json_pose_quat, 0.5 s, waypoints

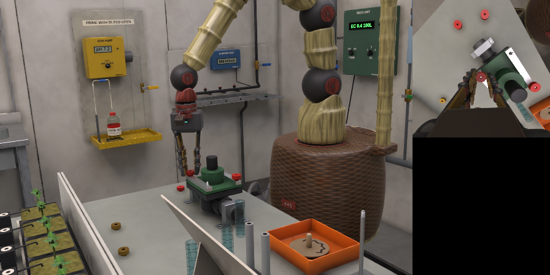R 481 -150 132, 0 0 -100, -68 73 1, 25. Camera 1183 867 513, -59 -78 -23, -79 61 -5
{"arm": {"position": [0.481, -0.150, 0.132], "rotation": [0.001, 0.364, -0.931, -0.003], "gripper": 0.025}}

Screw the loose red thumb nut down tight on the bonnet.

{"arm": {"position": [0.480, -0.149, 0.132], "rotation": [0.004, 0.139, -0.990, -0.002], "gripper": 0.015}}
